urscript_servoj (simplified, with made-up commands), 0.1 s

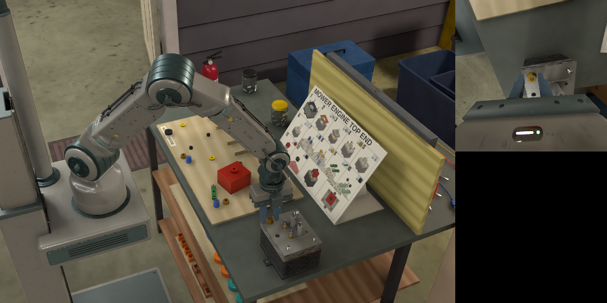R joints 48 37 26 110 -25 38 -93, 486 -222 837, 0 0 -100, 100 -6 0, 28. Torso joints 478. Base. Camera -26 -1170 1926, 29 73 -62, 93 -38 0
servoj([0.8344, 0.6442, 0.4555, 1.9221, -0.4404, 0.6703, -1.6156])
rq_move(190)
set_torso([0.478])
set_base([0.000, 0.000, 0.0000])

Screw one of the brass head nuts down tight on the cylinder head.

servoj([0.9392, 0.6838, 0.5947, 1.9220, -0.5739, 0.7067, -2.0751])
